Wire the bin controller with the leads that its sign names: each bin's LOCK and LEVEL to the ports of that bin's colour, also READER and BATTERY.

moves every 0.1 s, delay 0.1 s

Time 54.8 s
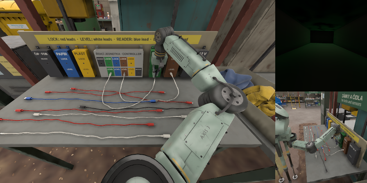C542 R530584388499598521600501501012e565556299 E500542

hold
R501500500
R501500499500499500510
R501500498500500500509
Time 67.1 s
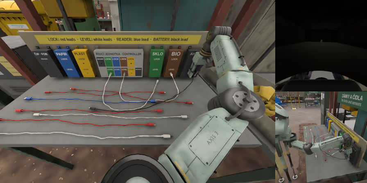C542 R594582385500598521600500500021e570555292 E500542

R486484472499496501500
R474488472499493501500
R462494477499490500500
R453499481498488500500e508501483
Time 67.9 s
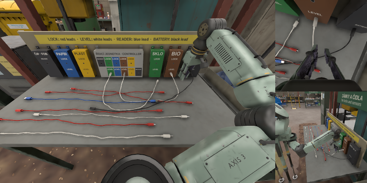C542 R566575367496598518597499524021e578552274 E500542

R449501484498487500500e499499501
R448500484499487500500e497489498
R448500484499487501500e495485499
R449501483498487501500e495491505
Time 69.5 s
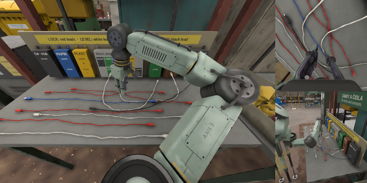C542 R476578340492600506553500585021e559543299 E500542

R450501484500487500500e465494527
R449502484500487499500e461499530
R450502484500488499500e458501529
R452502484500488500500e456509530
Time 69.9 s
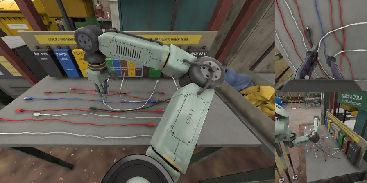C542 R453578333493600503534499594021e544540311 E500542

R459503487499490500500e461511525
R470505491499493500500
R484505495500496500500
R494504498
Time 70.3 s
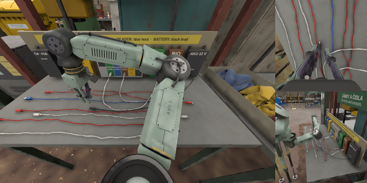C542 R436580327494600501520500598021e527542322 E500542

hold
hold
hold
R505506500500499499500
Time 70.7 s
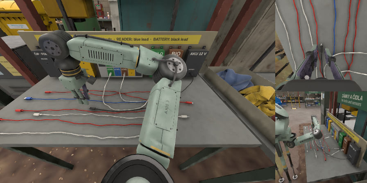C542 R434581327493600501519500598021e525542323 E500542

R510513500500498497500
R513519499499498496500
R514523499499499496500
R511523500499499497500e507507500
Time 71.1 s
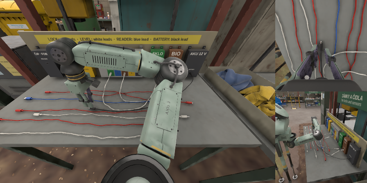C542 R438587326498600500516500599021e527545323 E500542

R505520501
R501514501
R500508502
R501503505
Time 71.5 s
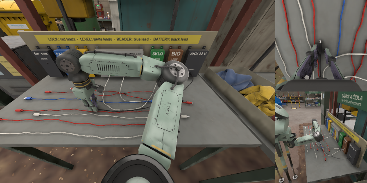C542 R440595327499600500516500599021e530548323 E500542

R501501507
R501501504501500501500
R500502501501500503500
R501502500501500505500
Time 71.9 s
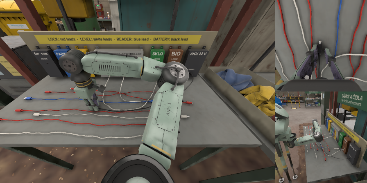C542 R441596329498600501516500599021e531549323 E500542

R501502500501500505500
hold
hold
hold
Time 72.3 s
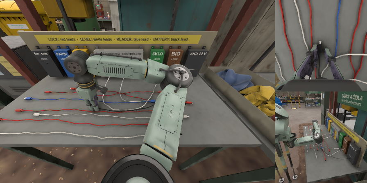C542 R441596329493600502516500599021e534552323 E500542

R499501500500500500479
hold
R500501500
hold
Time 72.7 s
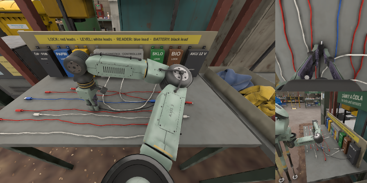C542 R441596329493600501516500599013e534552323 E500542

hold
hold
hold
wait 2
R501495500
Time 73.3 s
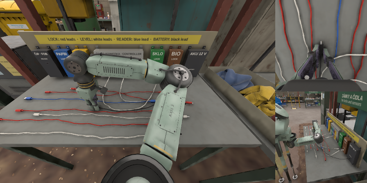C542 R441597329493600501516500599011e534552323 E500542

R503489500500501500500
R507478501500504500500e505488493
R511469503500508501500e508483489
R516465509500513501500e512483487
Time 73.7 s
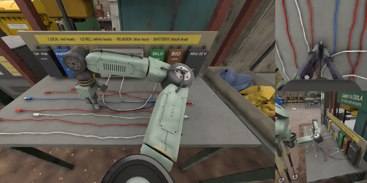C542 R443591329493600502519500598011e535549321 E500542

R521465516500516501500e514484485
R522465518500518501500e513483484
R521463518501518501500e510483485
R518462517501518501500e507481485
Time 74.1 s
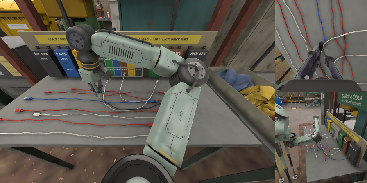C542 R451576334491600503541500591011e541542315 E500542

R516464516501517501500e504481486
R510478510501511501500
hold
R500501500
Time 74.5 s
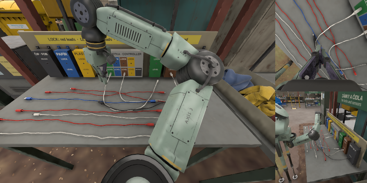C542 R458562341490599507561500580000e543535309 E500542

R500500500500500500510
R497503500500500500506
R493508499500499499510
R485516498499497499500
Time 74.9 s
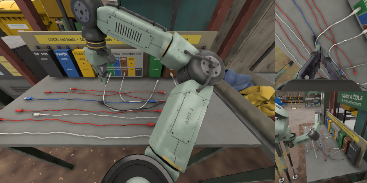C542 R458562341490599507561500579005e543535309 E500542

R479523497499496499507
R476528497499496498500
R475528497499497498510e482504512
R478526497499497498500e484503510
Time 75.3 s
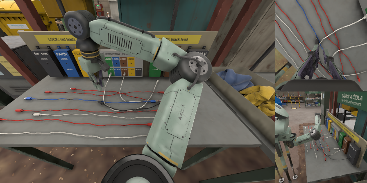C542 R449571340493600505557500582016e537538315 E500542

R484521498499497499500
R490514499
R496507500
R499502500
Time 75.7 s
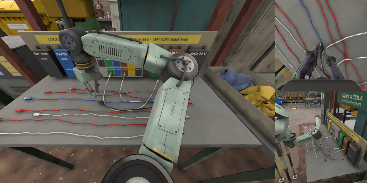C542 R442581339495600503554500584021e531540319 E500542

hold
hold
R505506497500500499500
R510513494499500497497
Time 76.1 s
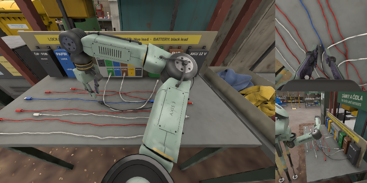C542 R442582339494600503554500584021e531540319 E500542

R512519492498500496500
R512523491497500496500e508505499
R508523494
R503519498500499499500
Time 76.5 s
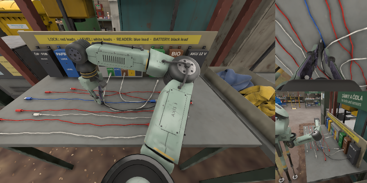C542 R447591335500600500554500584018e534542318 E500542

R499512498500497500500
R498505496500496500500
R497501495500495500500
R496501494500493500500
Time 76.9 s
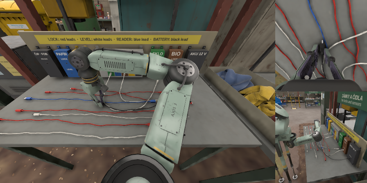C542 R447595334500600501550499587018e535545319 E500542

R496501494500493500500
R497502494500494500500
R498504497500497502500
R500505499501499504500
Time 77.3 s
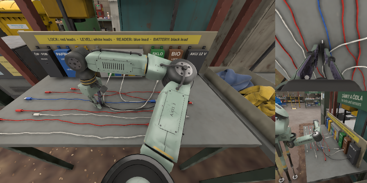C542 R445595332500600501542499591018e534546320 E500542

R500506499501499504500
R500503500501500504500
R500501500
hold
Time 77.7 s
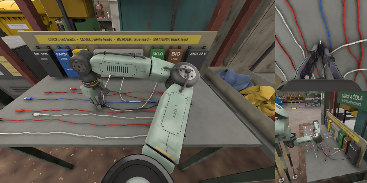C542 R445597332494600503541500591018e537548320 E500542

hold
R500502500501500500482
hold
R500502500500500500500
hold
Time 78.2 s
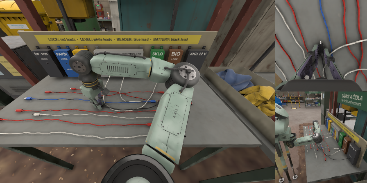C542 R445597331494600503541499591013e538548320 E500542

R501501501
hold
hold
R500501501
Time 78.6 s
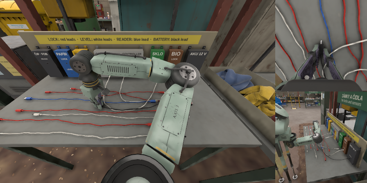C542 R445597331494600503541500591012e538549320 E500542

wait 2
R501496500
R503490500500501500500e502493496
R505478500500503500500e503487493
R508468500500506500500e505484490
R513462505500510501500e507483487
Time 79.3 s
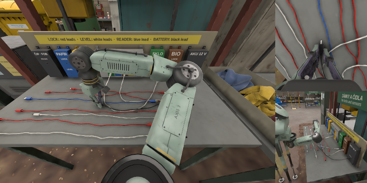C542 R446592331494600503543500590012e539546318 E500542

R518458511501514501500e510482484
R521457516501517501500e510482484
R523458521501518501500e509482483
R524462523501517501500e508484484
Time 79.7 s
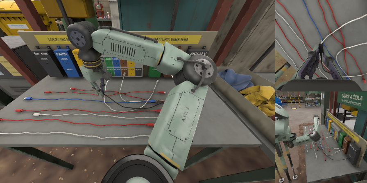C542 R454574335493600506560500580012e543538311 E500542

R526464525502518502500e507486484
R528470527502518502500e508489486
R532478530502517501500e508492488
R535487533502517500500e509496489
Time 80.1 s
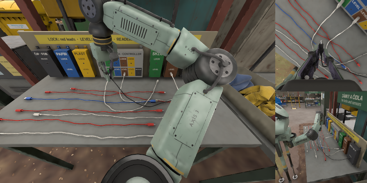C542 R465558346492599510579501561012e546532305 E500542

R536497534503518500500e510500491
R536506534503518501500e511504493
R534514533503517501500e512507494
R533523532503518500500e513512497
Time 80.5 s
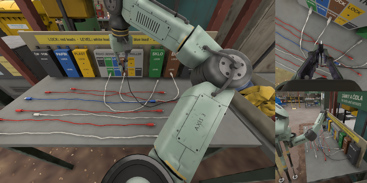C542 R481556360494599515593500538012e550532301 E500542

R530530529503518500500e514523505
R527534526502517500500e513526506
R524537525502515500500e511521503
R517535522502511500500e508516502
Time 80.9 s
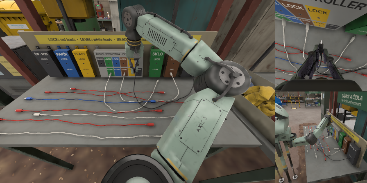C542 R495568373498598519599500512012e555540301 E500542

R511532518502507500500e506514502
R505527514501504500500
R501519511
R499510509
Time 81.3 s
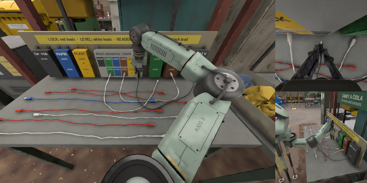C542 R501582381500598521600500499012e558546303 E500542

R500504507
R500500505
hold
hold
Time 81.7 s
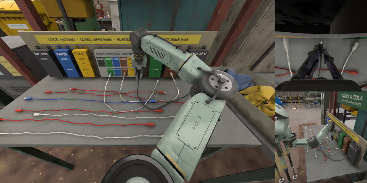C542 R501585385500598521600500499012e557548305 E500542

R500500500
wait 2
R499500501
R499501503
R500501505
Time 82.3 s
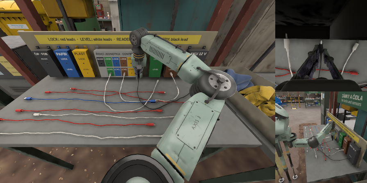C542 R500584385500598521600500499012e556548305 E500542

R500500506
R500496505
R500494504
R500495504
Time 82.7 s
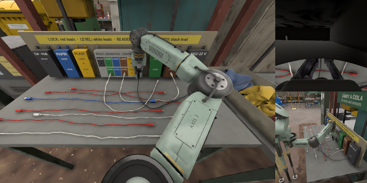C542 R500584387500598520600500500012e555549307 E500542

R500497504
R500498507
R500498509
R500498509
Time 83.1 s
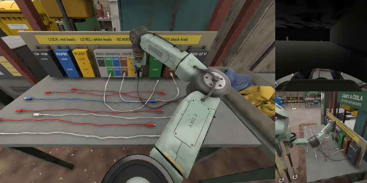C542 R500584387500598519600500500012e554548308 E500542

R500499510
R500499510
hold
R500499507
hold
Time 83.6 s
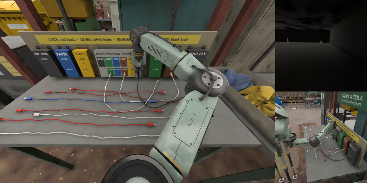C542 R500584389500598519600500500012e553549309 E500542

hold
R500500503
R500501500502500500510e504497495
R500501499502500500509
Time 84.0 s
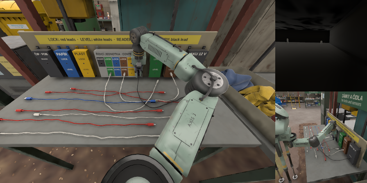C542 R500584389500598519600500500012e554549308 E500542

R500500499
hold
hold
R500497498
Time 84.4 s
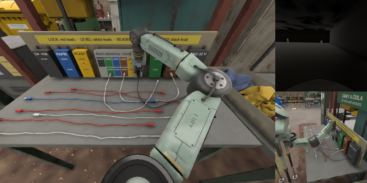C542 R500584388500598521600500500021e554548307 E500542

R500492495
R501486486
R503482478500501500500
R511483478498504500500
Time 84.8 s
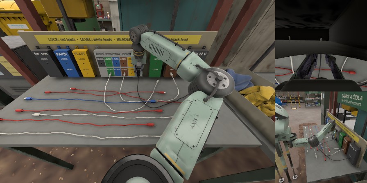C542 R500580385500598521600500500021e555546305 E500542

R520488482497508501500e509491485
R529495491496512501500e509494486
R536498498495515501500e507497491
R540501502494517501500e505499494
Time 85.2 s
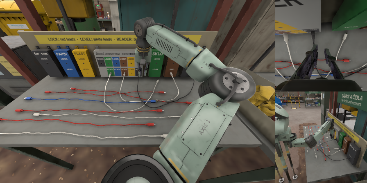C542 R509575378502598518599500488021e560543299 E500542

R540502503494517501500e504500495
R537505503495516501500e504502496
R530509502496513501500e505504497
R520515502498508500500
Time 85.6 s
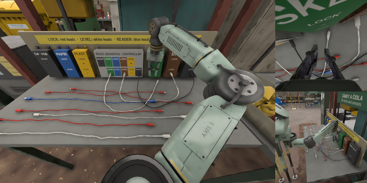C542 R525576378503600509593501464021e562543296 E500542

R510518501499504500500
R504514500
R501507500
R500503500
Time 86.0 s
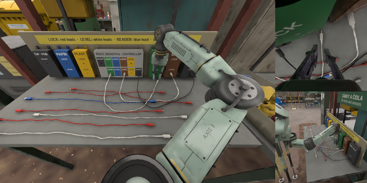C542 R531582378503600506590500456021e564547295 E500542

hold
hold
hold
R500506500
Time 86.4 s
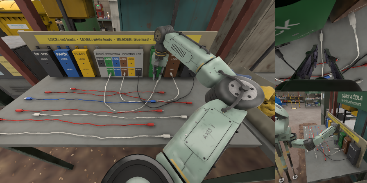C542 R531583379503600506590500456021e565547295 E500542

R501513500500499500500
R501520499500498500500
R500523499500497500500e506509497
R501522499
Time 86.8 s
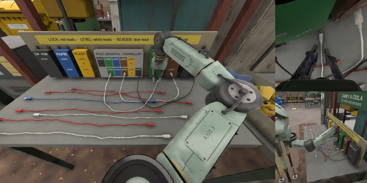C542 R532590378503600506591500458021e566550295 E500542

R501516499
R500510500
R500507500
hold
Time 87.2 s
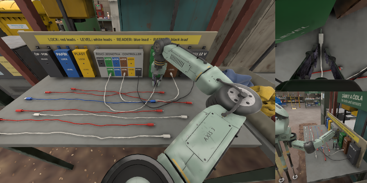C542 R532596378503600506591500459021e568553294 E500542

hold
R500500500500500500479
hold
hold
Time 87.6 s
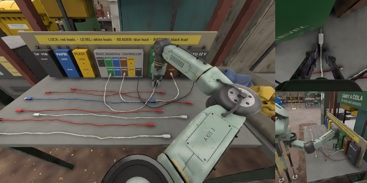C542 R532597378503600506591500459019e568554294 E500542

hold
hold
hold
hold
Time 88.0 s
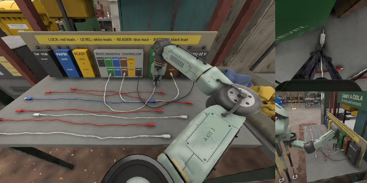C542 R532597378503600506591500459003e568554294 E500542

hold
hold
R499500497500499500500
R497500493500498500500
R496499490500497500500
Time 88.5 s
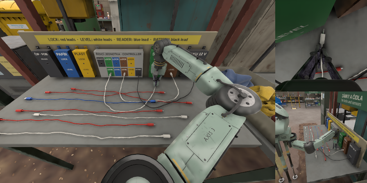C542 R532597378503600506592500460003e568554294 E500542

R495499488500497500500
R496500489500498500500
R497500492500498500517
R498500496
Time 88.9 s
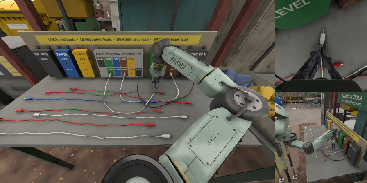C542 R530597373503600507593500463003e570554291 E500542

hold
hold
hold
hold
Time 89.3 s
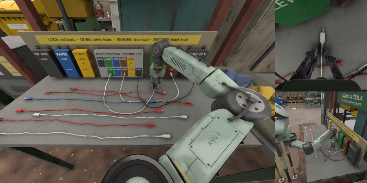C542 R529597372503600507593500464021e571554290 E500542

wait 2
R501500501
R502500503499501500500
R503501506e497498503
R504501508500501500500e497497503
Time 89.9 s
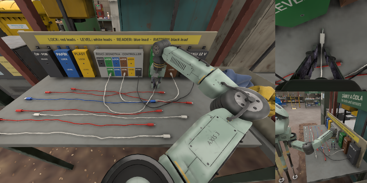C542 R530597373502600506593500464021e570554291 E500542

R504500508500502500500
R504500509
R504500509500502500500
R504501508
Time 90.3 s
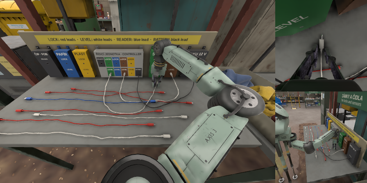C542 R532597377502600506592500462021e569554293 E500542

R503501505
R502501503501501500500
hold
hold
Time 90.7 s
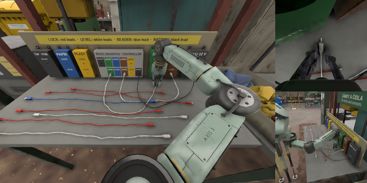C542 R533597379502600506592500460021e568554294 E500542

hold
R500501500500500499479
hold
R501501500500500500500
R501501500
